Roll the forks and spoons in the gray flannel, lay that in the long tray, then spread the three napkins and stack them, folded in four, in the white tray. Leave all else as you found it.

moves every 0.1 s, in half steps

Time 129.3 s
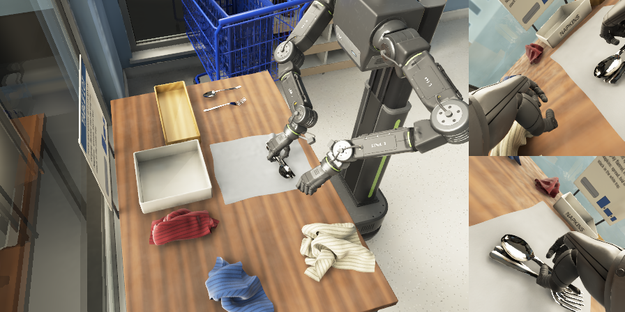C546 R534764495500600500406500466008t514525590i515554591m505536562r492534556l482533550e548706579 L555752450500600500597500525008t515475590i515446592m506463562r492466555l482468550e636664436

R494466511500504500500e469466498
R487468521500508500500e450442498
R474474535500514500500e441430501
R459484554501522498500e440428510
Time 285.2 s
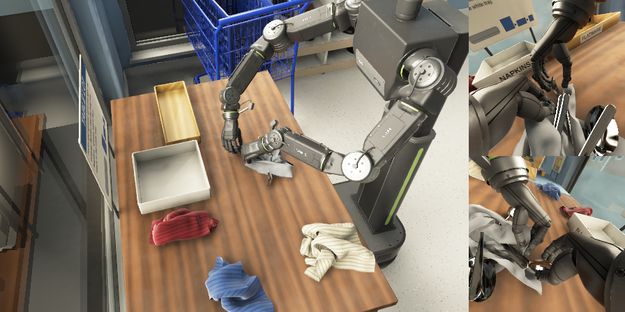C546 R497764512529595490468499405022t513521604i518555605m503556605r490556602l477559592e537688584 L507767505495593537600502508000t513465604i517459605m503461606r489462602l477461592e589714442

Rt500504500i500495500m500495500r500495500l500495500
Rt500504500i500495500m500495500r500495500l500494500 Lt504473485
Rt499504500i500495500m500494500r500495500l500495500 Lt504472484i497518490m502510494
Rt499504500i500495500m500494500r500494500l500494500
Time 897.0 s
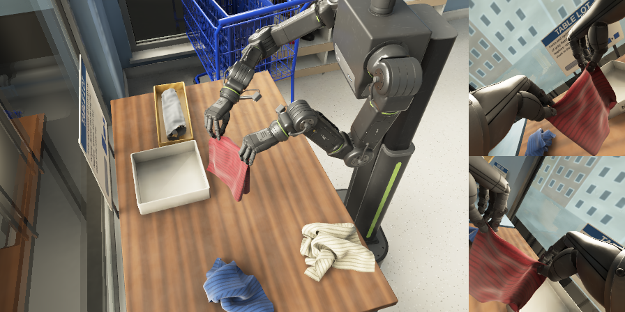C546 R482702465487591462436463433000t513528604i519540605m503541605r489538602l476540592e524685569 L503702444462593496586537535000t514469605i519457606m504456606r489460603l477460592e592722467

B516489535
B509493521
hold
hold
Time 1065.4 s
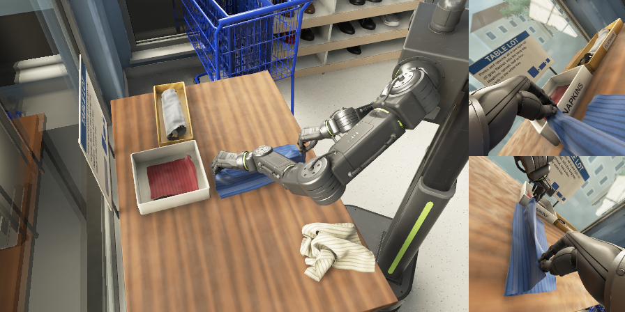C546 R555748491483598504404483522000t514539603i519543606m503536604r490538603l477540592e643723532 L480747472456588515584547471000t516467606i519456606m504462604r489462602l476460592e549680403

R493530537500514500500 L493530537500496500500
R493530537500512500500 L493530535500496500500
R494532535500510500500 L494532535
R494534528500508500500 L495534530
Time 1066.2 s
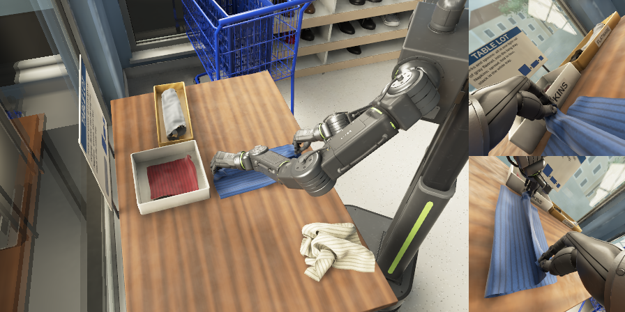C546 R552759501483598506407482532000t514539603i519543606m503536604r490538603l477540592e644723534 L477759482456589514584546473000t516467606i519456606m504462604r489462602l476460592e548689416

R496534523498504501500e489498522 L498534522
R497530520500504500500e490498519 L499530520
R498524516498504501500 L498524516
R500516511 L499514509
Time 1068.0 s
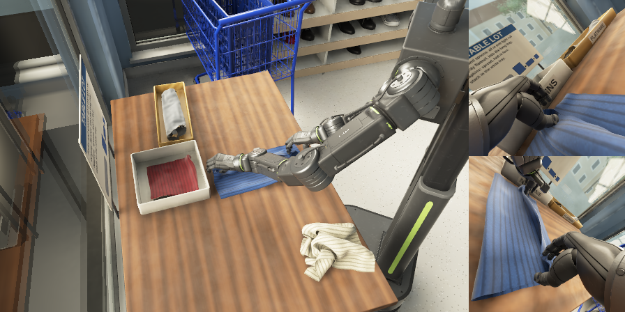C546 R551766505484598506408483534034t512515605i518562606m503563605r490563602l477565592e643723537 L476765486456589514584547473026t513480604i518442605m503441605r489441602l477439592e549693423

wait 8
R502498506 L500496506
R501496513 L501494513
R499494520 L499492520
R499494524 L500492526
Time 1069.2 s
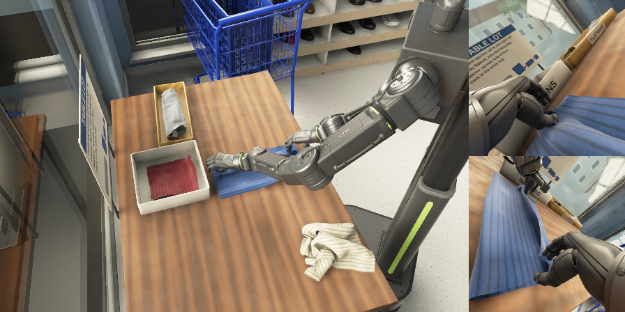C546 R551766506484598506408483534034t512515605i518562606m503562605r490563602l477565592e643723538 L476765488456589514584546473026t513480604i518442605m503441605r489441602l477439592e548693424

R498494529 L498492529
R498494529 L498492529501502502500
R498494529 L498492527
R498494529 L498492527500504500500
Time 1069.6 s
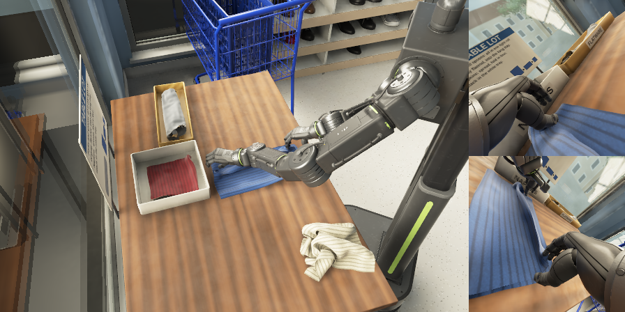C546 R550765510484598506408483534034t512515605i518562606m503562605r490563602l477565592e644723541 L475764492455588514584547473026t513480604i518442605m503441605r489441602l477439592e548694427

R499492530 L498492527500506500500
R501492530 L500490528500506500500e490492517
R500490528 L501486525500506500500
R500486522 L502480521500506500500
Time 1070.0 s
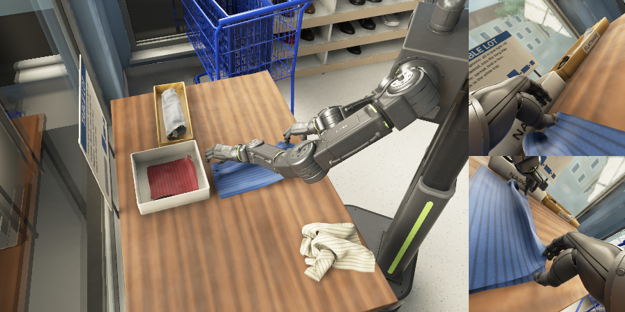C546 R550764516484598506408483534034t512515605i518562606m503562605r490563602l477565592e645723544 L475763497456588516583547470026t513480604i518442605m503441605r489441602l477439592e546693430

R500478515 L504474516
R500474511 L505468513500504500500
R499470509 L506466510500504500500
R501468508 L506464509500506500500
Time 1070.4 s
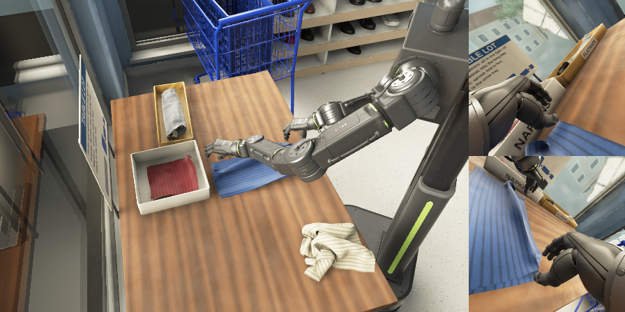C546 R550760518484598506408483534034t512515605i518563606m503562605r490563602l477565592e645722546 L475758499456588517582547468026t513480604i518442605m503441605r489441602l477439592e545691428

R501468508 L506462509
R500468506 L506464509500504500500
R500472506 L506468509500504500500
R500478506 L504474505
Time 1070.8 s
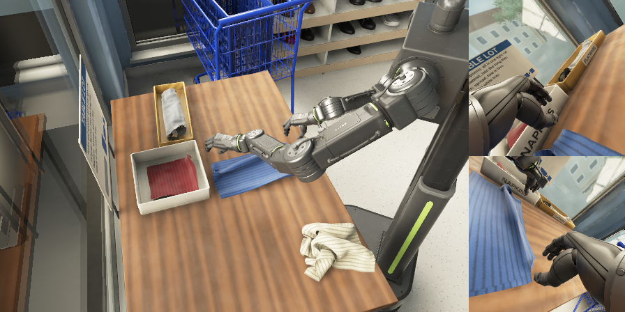C546 R549755519484598506408483534034t512515605i518563606m503562605r490563602l477565592e644722547 L476753500457588518582547466026t513480604i518442605m503441605r489441602l477439592e543688426

R501486504 L504482505
hold
hold
hold
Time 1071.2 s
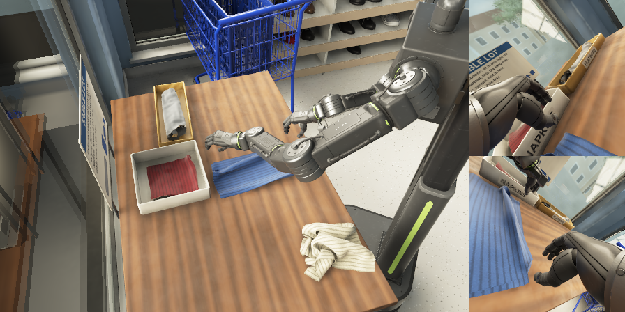C546 R549753519484598506408483534034t512515605i518563606m503562605r490563602l477565592e644722547 L476751501457589518581547465026t513480604i518442605m503441605r489441602l477439592e543687425

L504496494499508498500
L506492487497516497500e493478481
L510488477494526491500e473440476
L511484468493532488500e464414474
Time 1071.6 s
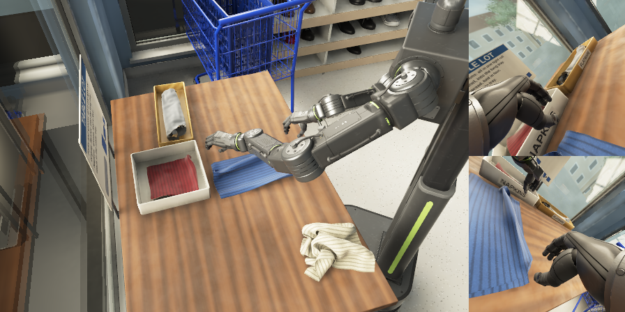C546 R549753519484598506408483534034t512515605i518563606m503562605r490563602l477565592e644722547 L477750499461590520578544456026t513480604i518442605m503441605r489441602l477439592e542683423

L511484457490536485500e468412469
L512484454489538483500e479424468
L513486456487540484500e488438470
L514490460487540484500e491448478
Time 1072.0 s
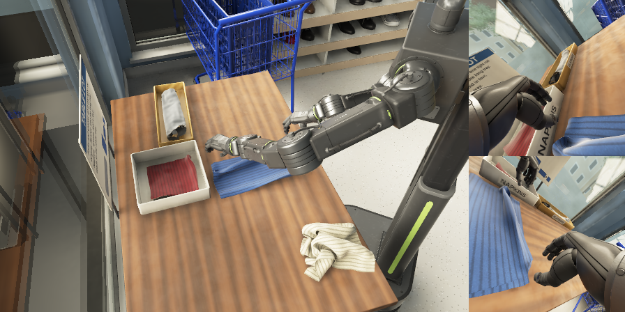C546 R549753519484598506408483534034t512515605i518563606m503562605r490563602l477565592e644722547 L479748492474594522570534438026t513480604i518442605m503441605r489441602l477439592e537670417

L512500465486540486500e491458493
L509508468484538487500
L509514473482538488500
L507516476480538488500
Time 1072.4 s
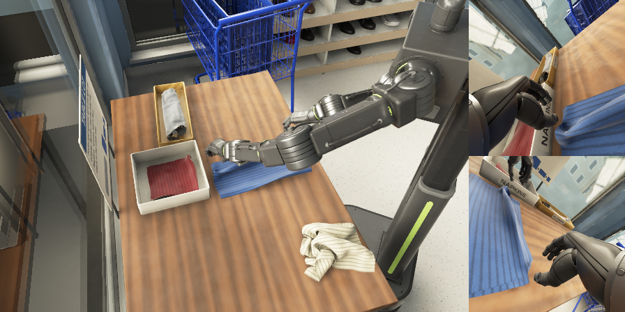C546 R549753519484598506408483534034t512515605i518563606m503562605r490563602l477565592e644722547 L480749487485597518556523421026t513480604i518442605m503441605r489441602l477439592e536665416

L507518476480538488500
L507518476480538488500e502518510
L509518475480538488500e503526512
L507518476480536488500e504528516
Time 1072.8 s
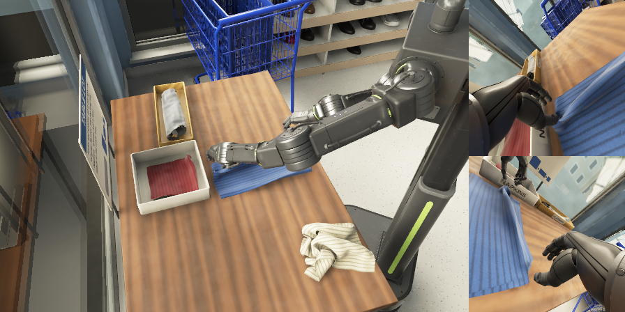C546 R549753519484598506408483534034t512515605i518563606m503562605r490563602l477565592e644722547 L482753482494599509538510408026t513480604i518442605m503441605r489441602l477439592e536667418

L508516477484532491500e501522519
L507512484488524492500
L504504490494516496500
hold
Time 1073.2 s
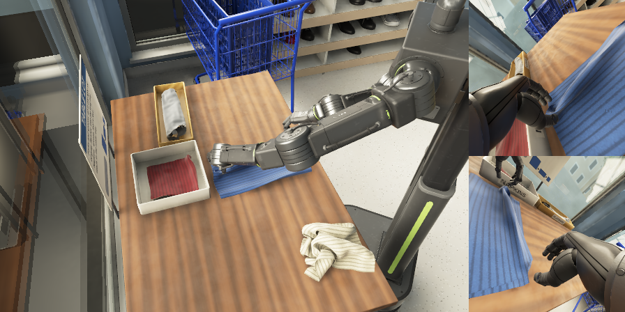C546 R549753519484598506408483534034t512515605i518563606m503562605r490563602l477565592e644722547 L482755479499600503525503403026t513480604i518442605m503441605r489441602l477439592e536670420

L502498499498502501500
L503498501
hold
hold
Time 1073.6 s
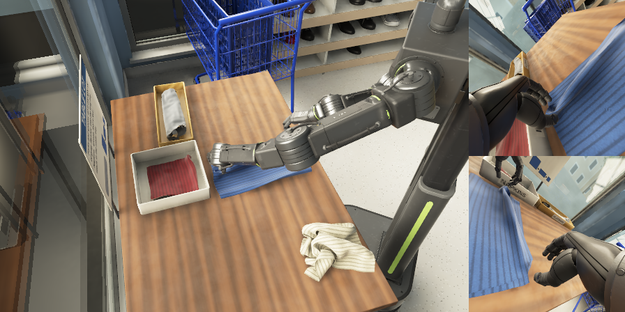C546 R549753519484598506408483534034t512515605i518563606m503562605r490563602l477565592e644722547 L482755479499600502525502403026t513480604i518442605m503441605r489441602l477439592e536670421

L503506501
L502514499
L502524499
L499530498
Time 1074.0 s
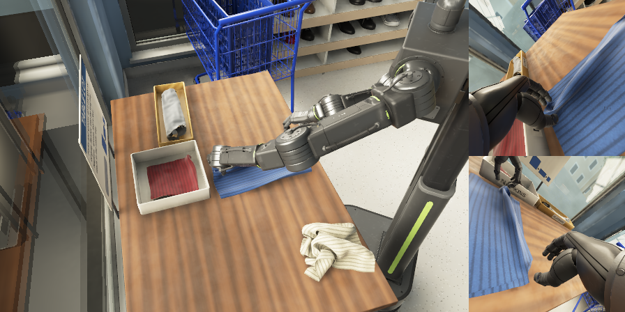C546 R549753519484598506408483534034t512515605i518563606m503562605r490563602l477565592e644722547 L482758479499600502525502403026t513480604i518442605m503441605r489441602l477439592e537671422

L499534498
L499534498
L501530497
L504526499
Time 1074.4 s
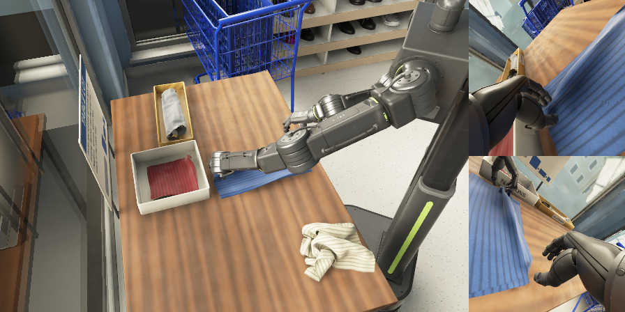C546 R549753519484598506408483534034t512515605i518563606m503562605r490563602l477565592e644722547 L482764478500600502525502403026t513480604i518442605m503441605r489441602l477439592e538677425

L502520499
L504520500e510528515
L503516501e510526513
L504514500e509524512
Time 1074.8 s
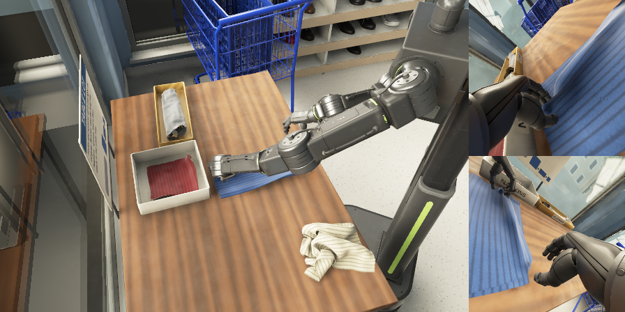C546 R549753519484598506408483534034t512515605i518563606m503562605r490563602l477565592e644722547 L482767478500600502525502403026t513480604i518442605m503441605r489441602l477439592e539681427

hold
L503502501
hold
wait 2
L502498506t500507500i500494500m500494500r500494500l500494500
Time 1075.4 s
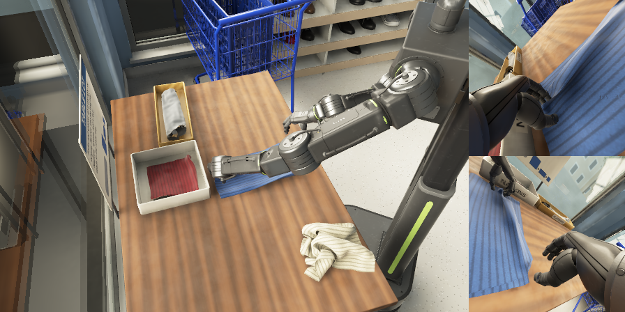C546 R549753519484598506408483534034t512515605i518563606m503562605r490563602l477565592e644722547 L482768478499600502525502403026t513480604i518442605m503441605r489441602l477439592e540682428

L500498511t500515500i500488500m500489500r500489500l500490500
L500498515t500522499i500483500m500484500r500484500l500485499
L498498516t500527498i500482500m500483500r500483500l500485497
L498498518t501529495i500484500m500482500r500483500l500485495
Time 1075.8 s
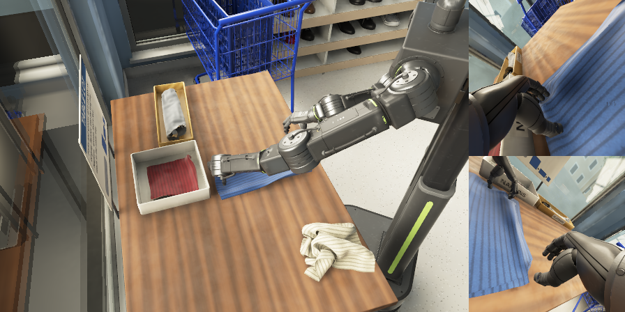C546 R549753519484598506408483534034t512515605i518563606m503562605r490563602l477565592e644722547 L481768480499600502525502403063t513500604i518424606m503425605r489425603l477424591e540683430

L498498518t501520495m500486500r500490500l500489496
L498498518t500503500i500493499m500489500r500492499
L498498518t499495502m500495500
L498498518m500499500
